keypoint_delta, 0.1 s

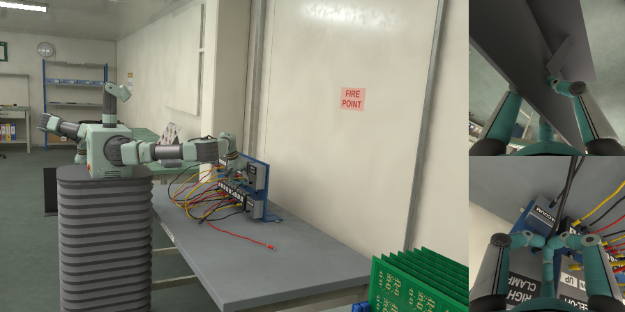R 73 468 1822, 39 90 19, -49 3 87, 3, tips 0 -12 132, 7 6 129, -5 5 131. L -913 599 2349, -12 97 22, 43 25 -87, 0, tips 0 7 147, 5 -6 146, -4 -6 145. Base. Camera 650, 1 18 98, 100 -6 0

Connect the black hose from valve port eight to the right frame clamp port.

R502500500513498480490500521t500490501i511505503m485506502 L501497500525514450476484550t500462468i460526451m538526454 B500500500
